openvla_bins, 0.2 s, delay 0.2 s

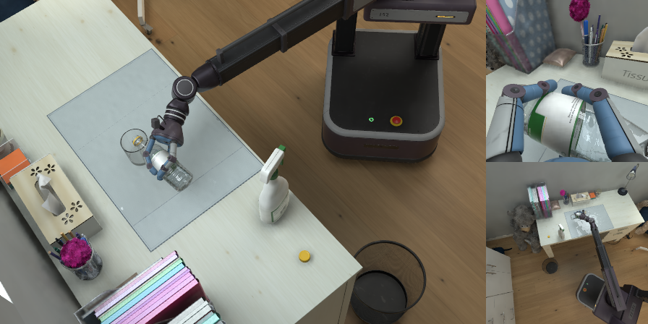R -240 30 1628, -30 93 -19, -64 -5 76, 25, tips 0 -26 144, 3 -2 139, -29 16 145. Camera 2296, -8 -49 -87

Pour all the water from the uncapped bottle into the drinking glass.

127 127 126 125 132 128 19 128 128 128 128 128 128 128 128 128
